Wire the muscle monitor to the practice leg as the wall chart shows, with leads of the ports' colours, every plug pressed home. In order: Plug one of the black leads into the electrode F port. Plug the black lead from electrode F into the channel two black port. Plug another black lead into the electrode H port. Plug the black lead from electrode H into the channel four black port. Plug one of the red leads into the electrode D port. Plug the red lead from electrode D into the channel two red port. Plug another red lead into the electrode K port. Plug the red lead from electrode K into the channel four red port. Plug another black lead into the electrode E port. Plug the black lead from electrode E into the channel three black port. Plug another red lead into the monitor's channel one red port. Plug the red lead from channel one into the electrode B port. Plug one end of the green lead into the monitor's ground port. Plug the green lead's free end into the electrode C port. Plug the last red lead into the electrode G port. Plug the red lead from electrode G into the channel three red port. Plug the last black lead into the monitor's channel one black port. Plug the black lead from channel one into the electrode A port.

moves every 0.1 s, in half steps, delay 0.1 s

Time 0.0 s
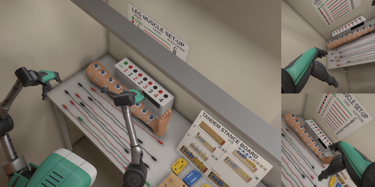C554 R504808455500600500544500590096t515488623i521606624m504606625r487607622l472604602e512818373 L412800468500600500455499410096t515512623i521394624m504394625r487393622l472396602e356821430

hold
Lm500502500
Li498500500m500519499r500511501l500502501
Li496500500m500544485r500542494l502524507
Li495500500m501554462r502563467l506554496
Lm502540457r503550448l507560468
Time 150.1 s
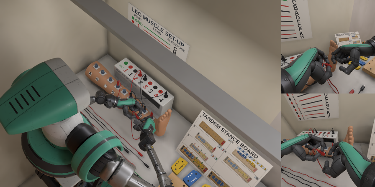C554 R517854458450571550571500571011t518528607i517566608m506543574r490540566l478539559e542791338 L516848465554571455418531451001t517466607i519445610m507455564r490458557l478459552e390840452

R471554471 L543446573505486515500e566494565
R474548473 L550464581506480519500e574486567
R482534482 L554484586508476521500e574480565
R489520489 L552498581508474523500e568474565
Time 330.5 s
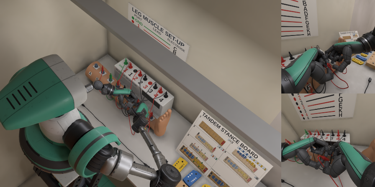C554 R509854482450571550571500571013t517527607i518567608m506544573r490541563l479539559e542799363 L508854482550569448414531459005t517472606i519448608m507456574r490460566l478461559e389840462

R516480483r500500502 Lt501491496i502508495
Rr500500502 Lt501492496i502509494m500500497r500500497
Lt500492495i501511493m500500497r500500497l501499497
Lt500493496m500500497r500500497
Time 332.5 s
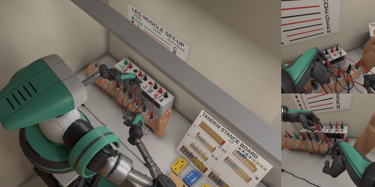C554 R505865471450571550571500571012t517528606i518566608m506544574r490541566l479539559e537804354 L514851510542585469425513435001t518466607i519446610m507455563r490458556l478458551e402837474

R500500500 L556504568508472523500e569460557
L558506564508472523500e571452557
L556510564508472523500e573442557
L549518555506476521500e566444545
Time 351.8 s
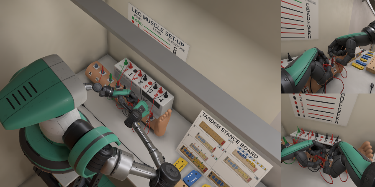C554 R512850480474586544575489565011t517528606i517566607m506544574r490540566l478539559e542801365 L510855483558561446419542459002t518467607i518446610m506455564r490458556l478458551e379828489

R482532482 L494484558501490508500t503478486i506523481
R474546475 L499482576501486512500
R471554471e487520487 L508482585502480516500m500500499
R471552471 L518486580502474520500t503478485
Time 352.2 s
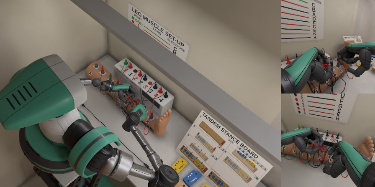C554 R509856477474586544575489565011t517528606i517566607m506544574r490540566l479539559e540804363 L509853493558564450419538455002t518467607i519446610m506455564r490458556l478458551e379824493

R478538478 L528490567504470522500
R485526485 L531494557504468524500
R495512493 L529496549503468526500
R498504498 L528496545503468526500
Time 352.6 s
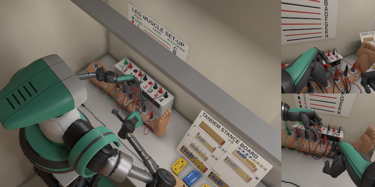C554 R505865472474586544575489565011t517528606i517566607m506544574r490540566l479539559e538807361 L513851508556574462424527441002t518467607i518446610m507455563r490458556l478458551e385825494

L528498539503468526500
L527498535504468524500
L527500531504468524500
L527500529503470526500
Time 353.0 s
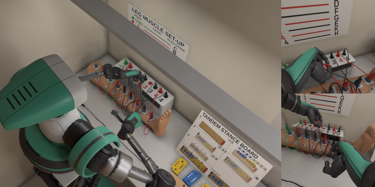C554 R504865472474586544575489565011t517528606i517566607m506544574r490540566l479539559e537807361 L519851517548584475435515426001t518467607i518446610m507455563r490458556l478458551e398829490

L528500525503470526500
L526500523504470524500
L526500523504470524500
L526500521503470526500e572470507
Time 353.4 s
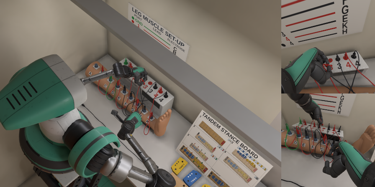C554 R504865472474586544575489565011t517528606i517566607m506544574r490540566l479539559e537807361 L524852523537592486450507413001t518467607i518446610m507455563r490458556l478458551e412828489

L524502520503470526500e571460515
L524502522504468524500e573458511
L524504520504470524500
L524506518503470526500
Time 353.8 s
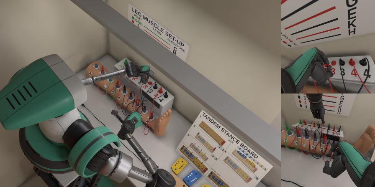C554 R504865472474586544575489565011t517528606i517566607m506544574r490540566l479539559e537807361 L528853528522597495470502405001t518467607i518446610m507455563r490458556l478458551e427821491

L523506516503470526500
L523508514504470524500e582434486
L519514512504476520500e572432487
L513516511502480516500e560436486
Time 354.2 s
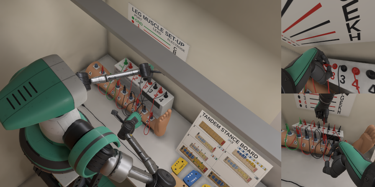C554 R504865472474586544575489565011t517528606i517566607m506544574r490540566l479539559e537807361 L532854532505600500490500400001t518467608i518446610m507455563r490458556l478458551e443811488

L505516507501488510500e539456488
L500512504502494504500e519478494
Le504494500
hold
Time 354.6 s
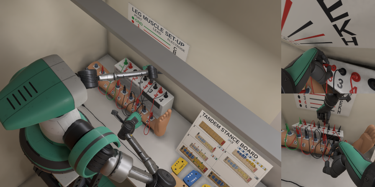C554 R505865472474586544575489565011t517528606i517566607m506544574r490540566l479539559e537807361 L534858534497600501500501400001t518467608i518446610m507455563r490458556l478458551e452801486

L500500500
hold
L500502500t502477484i506525479r500499500
L500508500t503476483i507526478
L500516500498500498500t503475482
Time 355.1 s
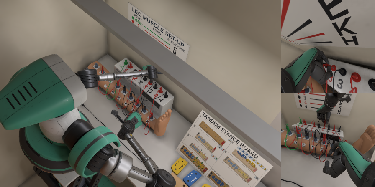C554 R504865472474586544575489565011t517528606i517566607m506544574r490540566l479539559e537807361 L534858534497600502500502400001t518467608i519446610m507455563r490457556l478458551e452801486

L500516500
L498510502e497498508
L498506502e495496510
L496504504e495496510
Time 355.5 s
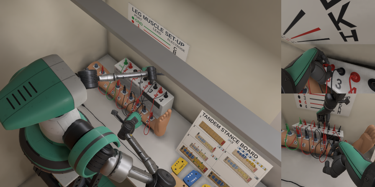C554 R504865472474586544575489565011t517528606i517566607m506544574r490540566l479539559e537807361 L534861534498600501500501400001t518466608i518445610m507455563r490457556l478458551e452801486

L498508500e500496502
L500510500e502496500
L500514500e504496498
L500514500e502498498
